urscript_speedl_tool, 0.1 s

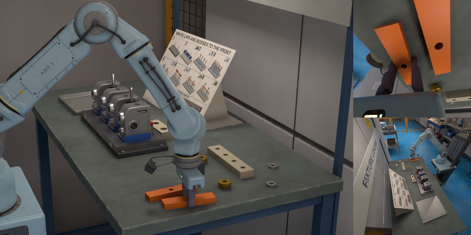R 28 692 1349, 1 100 0, -29 0 96, 30. Base. Camera 707, 0 33 94, 100 0 0

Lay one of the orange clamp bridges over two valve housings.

speedl(in_tool([0.008, 0.026, -0.120, 0.00, 0.00, 0.00]), a=5)
rq_move(250)
set_base([0.000, 0.000, 0.00])
